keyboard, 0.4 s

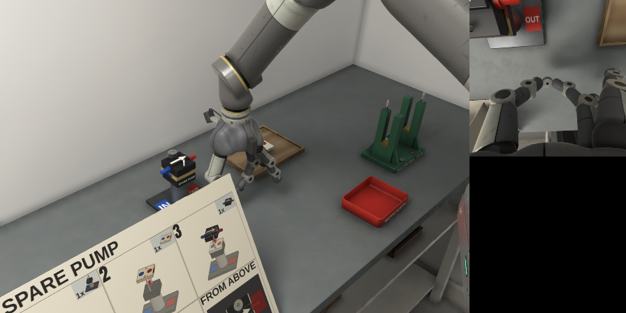R 18 719 918, 1 100 -1, 80 0 60, 16, tips 0 -21 176, 30 111 168, 0 18 178, -30 100 174. Base. Camera 803, 2 57 82, 100 -3 0

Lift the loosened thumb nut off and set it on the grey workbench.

> d5 f50 s1 e11 x15
